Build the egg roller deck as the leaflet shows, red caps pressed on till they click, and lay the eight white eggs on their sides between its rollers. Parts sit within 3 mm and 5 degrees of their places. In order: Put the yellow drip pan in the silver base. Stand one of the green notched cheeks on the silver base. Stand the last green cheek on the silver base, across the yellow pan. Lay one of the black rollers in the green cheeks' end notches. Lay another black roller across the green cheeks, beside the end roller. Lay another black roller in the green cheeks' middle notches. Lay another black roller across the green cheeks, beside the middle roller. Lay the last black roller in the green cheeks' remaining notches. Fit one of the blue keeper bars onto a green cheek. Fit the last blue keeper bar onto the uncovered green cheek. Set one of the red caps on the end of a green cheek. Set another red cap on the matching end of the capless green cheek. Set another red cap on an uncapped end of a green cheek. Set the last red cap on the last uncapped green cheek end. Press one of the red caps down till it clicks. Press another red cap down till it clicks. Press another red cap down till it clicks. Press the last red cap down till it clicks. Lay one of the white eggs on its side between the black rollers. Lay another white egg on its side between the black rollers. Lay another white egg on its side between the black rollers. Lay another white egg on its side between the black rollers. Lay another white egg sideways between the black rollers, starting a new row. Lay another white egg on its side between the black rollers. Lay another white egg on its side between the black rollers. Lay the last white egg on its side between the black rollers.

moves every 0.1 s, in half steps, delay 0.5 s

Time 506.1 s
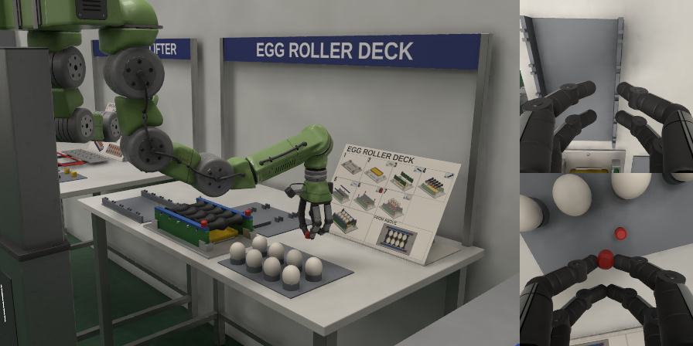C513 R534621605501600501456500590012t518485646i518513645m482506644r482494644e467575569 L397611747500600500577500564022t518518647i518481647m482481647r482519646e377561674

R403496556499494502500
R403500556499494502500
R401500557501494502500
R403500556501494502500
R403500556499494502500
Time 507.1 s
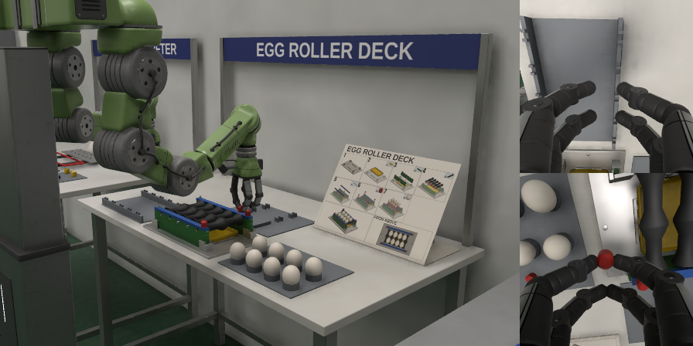C513 R486614635501600500446501584012t518485646i518513646m482506644r482494644e445577574 L397611748500600500577500564022t518518647i518481647m482481647r482519646e377561674

R404498554501494502500
R406498555501494502500
R406498555501494502500
R406498555501494502500
R406500555502494501500
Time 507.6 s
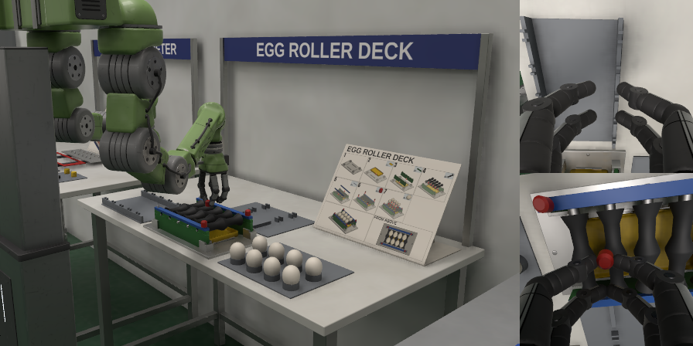C513 R460614650501600500442501581012t518485646i518513646m482506644r482494644e438578581 L397611748500600500577500564022t518518647i518481647m482481647r482519646e377562674

R406500553502496501500
R421504544502496501500
R443512532501496502500
R466514517
hold
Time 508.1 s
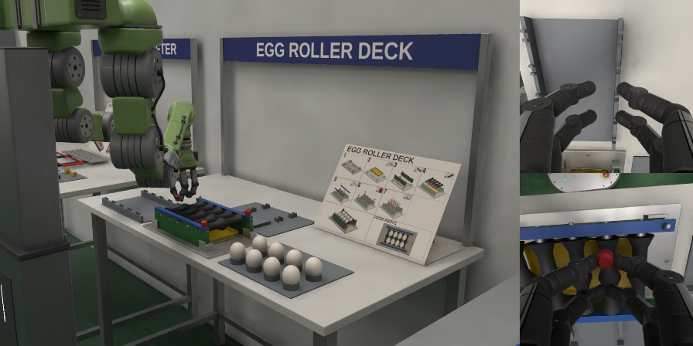C513 R435614666501600500438501578012t518485646i518513646m482505644r482494644e431577593 L397611748500600500577500564022t518518647i518481647m482481647r482519646e377562674

Rt500509497i500488495m500493497r500507497
R503498497t500505498i500493497m500498499r500502499
Rt500504499i500495498m500499500r500501500
R501502498
R502510499
